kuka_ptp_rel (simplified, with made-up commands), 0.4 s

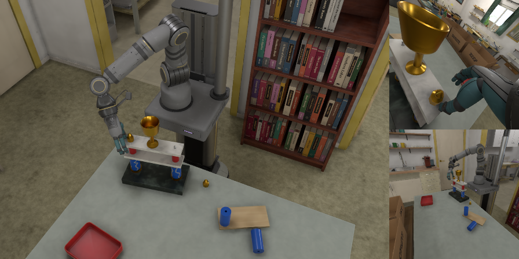R joints -50 17 -75 113 62 65 -80, 452 -1 1011, -12 19 -98, 84 54 0, 56, tips 12 5 105, 18 73 106, 3 73 105. Torso joints 530. Base. Camera 1100 560 1954, -63 -28 -73, -41 91 0

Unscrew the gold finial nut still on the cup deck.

PTP_REL {A1 -6.26, A2 -1.73, A3 0.07, A4 0.92, A5 -0.81, A6 -4.69, A7 4.49}
GRIP(55.0)
